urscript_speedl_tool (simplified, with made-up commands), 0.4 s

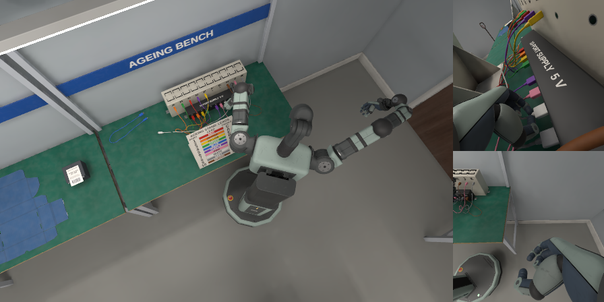R 805 1370 655, -55 71 -45, 2 55 84, 10, tips 15 24 91, 14 56 92, 5 36 62, -8 34 55. L 44 1690 856, -5 97 22, 71 -12 69, 0, tips 12 -31 91, 16 -42 92, 6 -37 53, -8 -36 47. Base. Camera 2523, 2 95 30, 100 -2 0

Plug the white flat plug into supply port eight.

right: speedl(in_tool([-0.002, -0.001, 0.000, 0.00, 0.00, 0.00]), a=5)
right: rq_move(225)
right: set_thumb([0.000, 0.000, 0.000])
right: set_index([0.000, 0.000, 0.000])
right: set_middle([0.000, 0.000, 0.000])
right: set_ring([0.000, 0.000, 0.000])
left: speedl(in_tool([-0.001, 0.000, -0.001, 0.00, 0.00, 0.00]), a=5)
left: rq_move(229)
left: set_thumb([-0.002, 0.035, 0.014])
left: set_index([-0.007, -0.043, 0.013])
left: set_middle([-0.003, 0.006, 0.016])
left: set_ring([0.000, 0.004, 0.020])
set_base([0.000, 0.000, 0.000])
